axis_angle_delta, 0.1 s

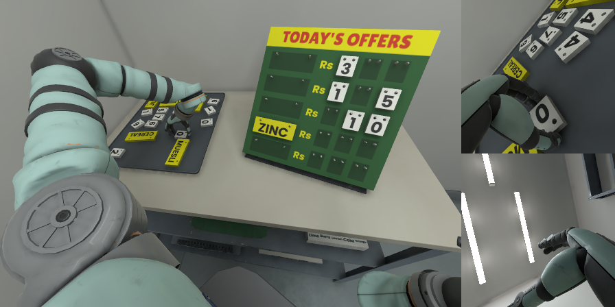R 289 -112 315, 15 44 89, 5 -90 44, 81, tips 13 -10 103, 18 89 104, 3 90 105. L 397 571 16, 0 0 -100, 48 -88 0, 48, tips 12 -9 105, 18 -70 105, 3 -70 105. Base. Head 39 42. Camera 140 54 482, 46 47 -75, 62 -78 -10

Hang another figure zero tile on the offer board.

right position: 0.0 0.0 0.0; thumb: 0.0 0.0 0.0; index: 0.0 0.0 0.0; middle: 0.0 0.0 0.0
left position: 0.1 0.0 0.5; rotation: -0.91 -0.40 -0.11 0.1; gripper: 3.0; thumb: 0.0 -0.3 0.0; index: 0.0 0.5 0.0; middle: 0.0 0.5 0.0
base: 0.0 0.0 0.0
